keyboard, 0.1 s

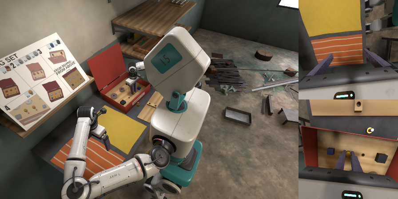R -104 998 996, 0 100 0, -58 0 -81, 21. L -256 828 434, 0 100 0, 88 0 -47, 128. Base. Camera 1039, 2 74 68, 100 -3 0

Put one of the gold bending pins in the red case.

R> z13
